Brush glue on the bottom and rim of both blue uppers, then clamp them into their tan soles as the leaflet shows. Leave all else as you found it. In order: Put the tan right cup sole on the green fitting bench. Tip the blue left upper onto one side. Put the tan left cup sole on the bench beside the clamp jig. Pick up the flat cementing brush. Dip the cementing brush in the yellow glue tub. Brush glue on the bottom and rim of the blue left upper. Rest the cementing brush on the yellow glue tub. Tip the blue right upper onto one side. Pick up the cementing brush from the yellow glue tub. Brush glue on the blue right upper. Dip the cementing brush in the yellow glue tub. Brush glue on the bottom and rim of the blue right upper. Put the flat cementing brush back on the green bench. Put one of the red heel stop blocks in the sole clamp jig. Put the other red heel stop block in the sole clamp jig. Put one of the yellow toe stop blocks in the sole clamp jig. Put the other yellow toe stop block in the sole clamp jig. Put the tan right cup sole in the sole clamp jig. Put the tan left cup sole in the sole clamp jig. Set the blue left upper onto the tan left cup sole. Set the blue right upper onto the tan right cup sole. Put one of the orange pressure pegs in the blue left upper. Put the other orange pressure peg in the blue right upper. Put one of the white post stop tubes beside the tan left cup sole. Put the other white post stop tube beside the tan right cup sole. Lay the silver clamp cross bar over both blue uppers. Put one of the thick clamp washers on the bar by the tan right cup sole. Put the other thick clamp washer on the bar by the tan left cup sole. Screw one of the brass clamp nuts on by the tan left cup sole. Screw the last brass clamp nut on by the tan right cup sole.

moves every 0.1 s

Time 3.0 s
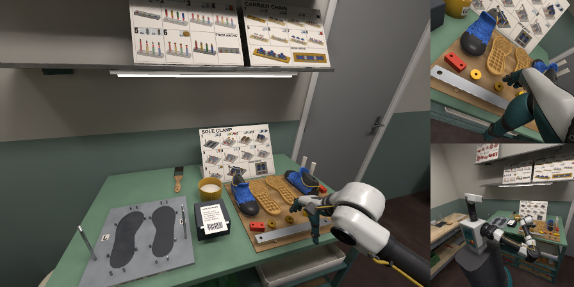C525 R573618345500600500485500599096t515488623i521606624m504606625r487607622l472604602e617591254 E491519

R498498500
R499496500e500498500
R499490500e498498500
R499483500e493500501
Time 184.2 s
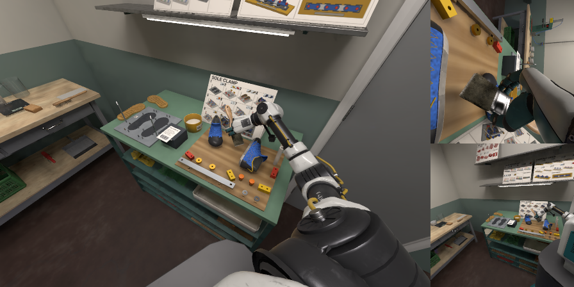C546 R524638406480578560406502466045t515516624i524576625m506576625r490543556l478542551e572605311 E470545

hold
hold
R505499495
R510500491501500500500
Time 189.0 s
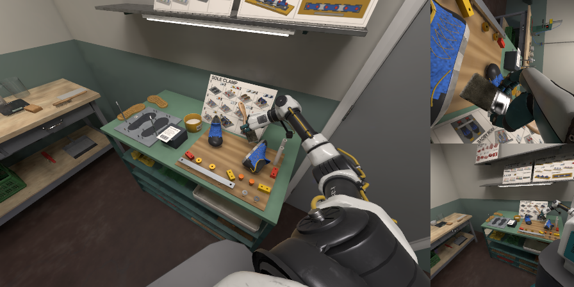C546 R540633409480576561406503466045t515516624i524576626m506576625r490543556l478542551e581596311 E470545

R488489507
hold
hold
hold
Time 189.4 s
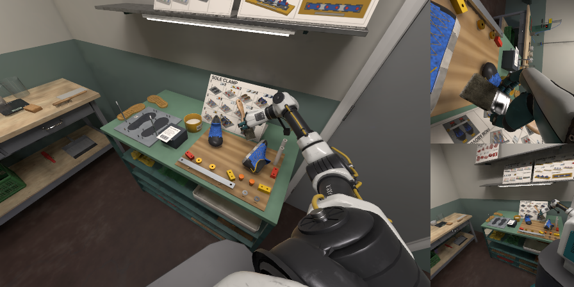C546 R539632410480577561406503466045t515516624i524576626m506576625r490543556l478542551e578596313 E470545

hold
hold
R496499498496503502500
R493501497491507503500
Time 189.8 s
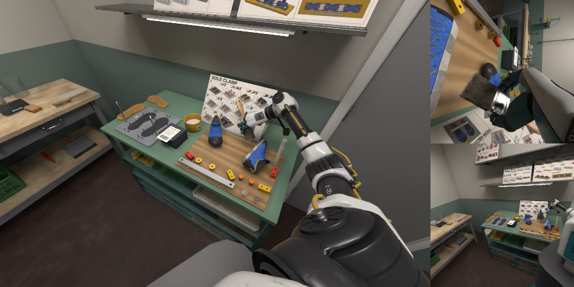C546 R538632410480579559405500468045t515516624i524576626m506576625r490543556l478542551e577597313 E470545

R489503496485511504500t502531492
R487505495480515506500
R483506495475519507500
R481506494473522507500
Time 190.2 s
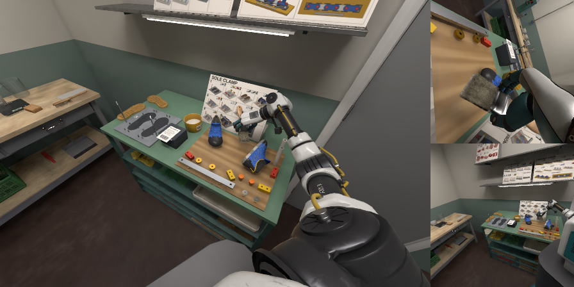C546 R532636408484592536401485494045t515516624i524576626m506576625r490543556l478542551e571599316 E470545

R478505493472525506500
R478505493472527505500
R479505493474529504500
R481505494475531503500
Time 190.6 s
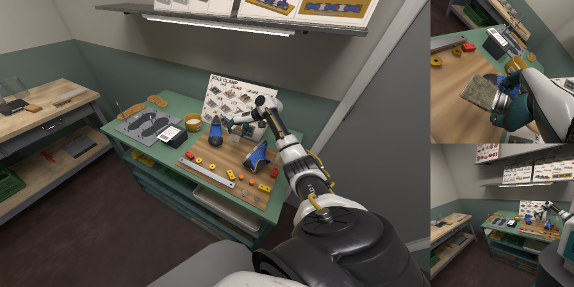C546 R524639404485599504409485539045t515516624i524576626m506576625r490543556l478542551e563603317 E470545

R482504496478533502500
R484503497481534502500
R486503498483535502500
R488503499485537502500
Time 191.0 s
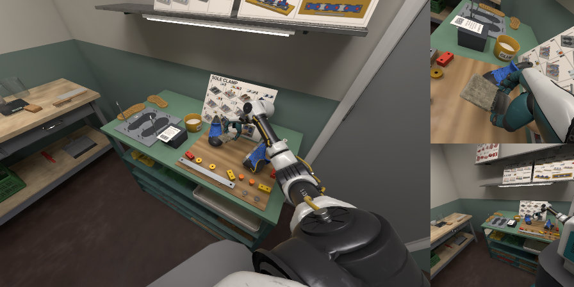C546 R518642403479597485440499580045t515516624i524576626m506576625r490543556l478542551e558608315 E470545

R490502501489537502500
R492502502491538502500
R494501503492538502500
R496501504493539501500
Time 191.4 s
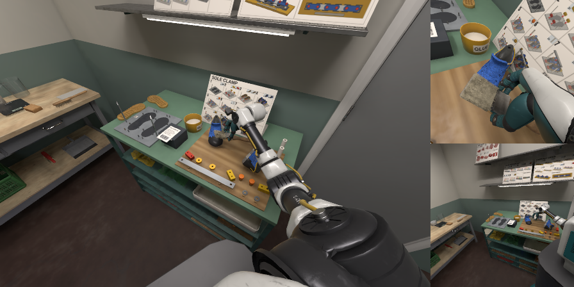C546 R514643405468594487490510599045t515516624i524576626m506576625r490543556l478542551e552615311 E470545

R498501504494539501500
R498501503495539501500
R498501502495540501500
R497501502495539500500
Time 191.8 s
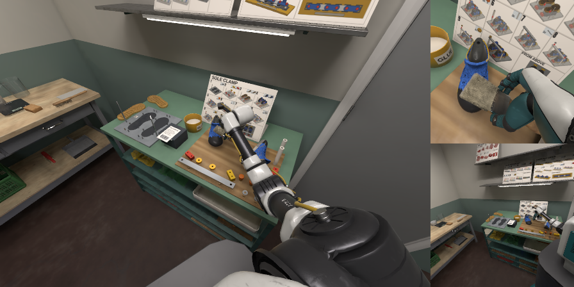C546 R514644407462593500544518588045t515516624i524576626m506576625r490543556l478542551e541618310 E470545

R495500501495539500500
R492499500495539501500
R490498498496540502500
R488496497497539502500
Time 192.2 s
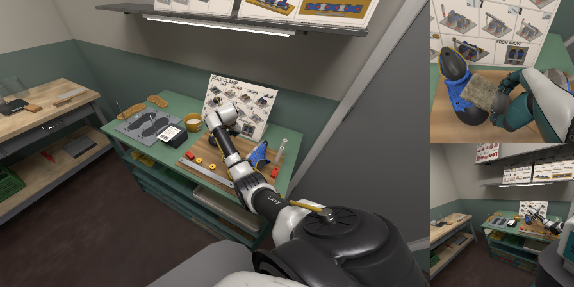C546 R511644408464592515584524549045t515516624i524576626m506576625r490543556l478542551e526617312 E470545

R487495497499539503500
R486493497501539503500
R486492496503539504500
R486491496505537504500
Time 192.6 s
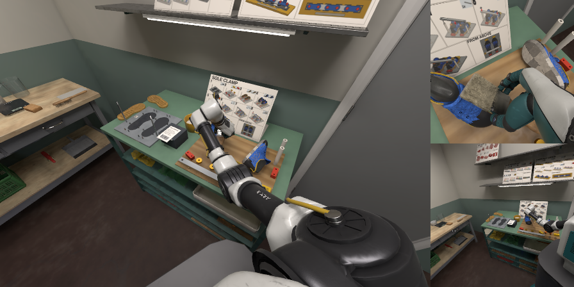C546 R506642408474590536596529498045t515516624i524576626m506576625r490543556l478542551e514611315 E470545

R489492497506533504500
R491492497506527503500
R494493498505520502500
R496495498503514501500
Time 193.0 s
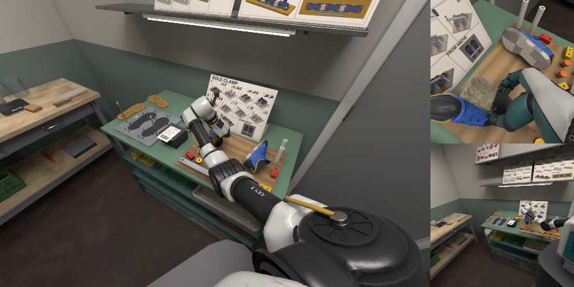C546 R503640408486586550589533468045t515516624i524576626m506576625r490543556l478542551e507606316 E470545

R498497498501507501500
hold
hold
hold
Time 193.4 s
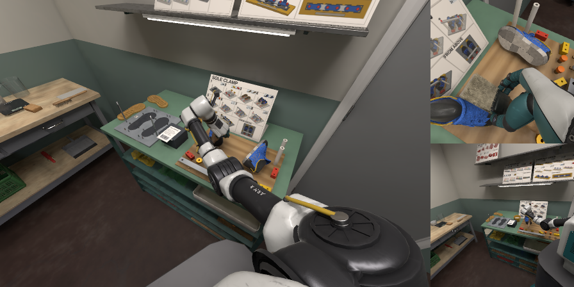C546 R503639408487585551587534464045t515516624i524576626m506576625r490543556l478542551e506604317 E470545

R500499498499495500500
R501500497496490499500
R502501496494483499500
R503501496492477499500
